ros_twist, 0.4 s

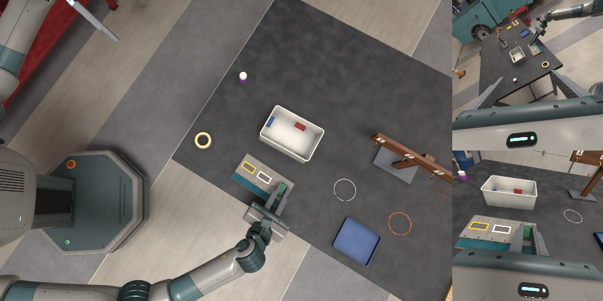R 932 -18 33, 51 68 -53, 80 -60 0, 19. L 537 420 336, 62 -52 -59, -74 -62 -24, 128. Camera 754 -57 978, 0 19 -98, 100 -5 -1

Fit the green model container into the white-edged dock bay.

right_twist: {linear: {x: 0.000, y: 0.000, z: -0.001}, angular: {x: 0.01, y: 0.00, z: 0.00}}
right_gripper: {position: 0.008}
left_twist: {linear: {x: 0.000, y: 0.000, z: 0.000}, angular: {x: 0.00, y: 0.00, z: 0.00}}
left_gripper: {position: 0.128}
